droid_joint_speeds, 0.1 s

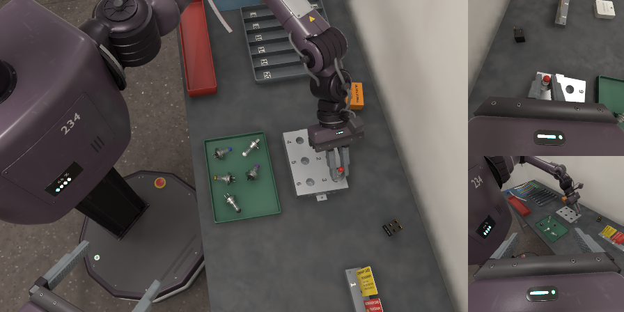R joints 46 73 -16 134 -58 48 -104, 324 -85 347, -13 88 -45, 99 16 2, 110. L joints 89 92 -107 110 -33 9 -110, 499 352 71, 53 -41 -74, -62 -79 0, 17. Torso joints 728. Camera 503 -32 892, -25 31 -92, 81 59 -2

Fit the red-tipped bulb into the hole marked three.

[0.00, 0.00, 0.00, 0.00, 0.00, 0.00, 0.00, 0.00, 0.00, 0.00, 0.00, 0.00, 0.00, 0.00, 0.00, 0.88, 0.000]
